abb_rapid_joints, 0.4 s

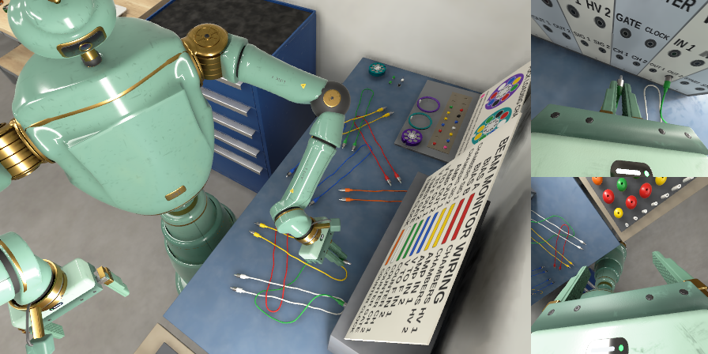R joints 120 48 -100 109 -108 115 -159, 419 -224 405, 0 0 -100, 0 -100 0, 110. L joints 78 38 -116 98 52 -88 -36, 520 274 88, 56 36 -74, 52 -85 -2, 11. Torso joints 427. Base. Camera 746 5 993, -52 23 -82, 55 83 -11
T_ROB_R: MoveAbsJ [120.0,48.4,-100.2,108.6,-108.5,115.0,-158.9], vmax, fine, tool0;
T_ROB_R: g_MoveTo 110.0;
T_ROB_L: MoveAbsJ [77.8,37.7,-115.7,98.0,52.5,-87.6,-35.7], vmax, fine, tool0;
T_ROB_L: g_MoveTo 10.7;
Set_torso [426.8];
Set_base [0.0,0.0,0.0];

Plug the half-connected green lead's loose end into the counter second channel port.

T_ROB_R: MoveAbsJ [120.0,48.4,-100.2,108.6,-108.5,115.0,-158.8], vmax, fine, tool0;
T_ROB_L: MoveAbsJ [77.9,36.9,-118.4,92.3,43.6,-72.7,-46.8], vmax, fine, tool0;
T_ROB_L: g_MoveTo 0.0;
